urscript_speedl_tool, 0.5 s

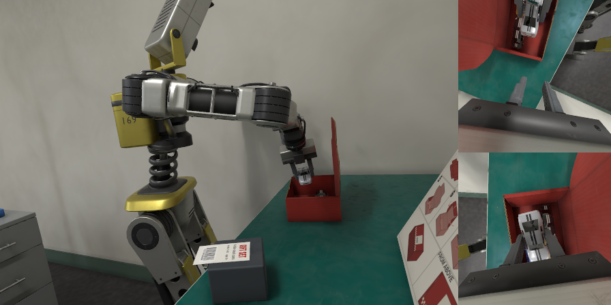R 224 269 980, 22 91 34, 96 -15 -22, 41. L 219 193 1133, 6 98 -16, -96 10 27, 33. Base. Camera 379, -2 16 99, 99 13 0

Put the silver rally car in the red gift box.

speedl(in_tool([0.029, 0.009, 0.024, -0.03, 0.00, 0.12]), a=5) # right
rq_move(183) # right
speedl(in_tool([0.000, 0.000, 0.000, 0.00, 0.00, 0.00]), a=5) # left
rq_move(178) # left
set_base([0.000, 0.000, 0.000])
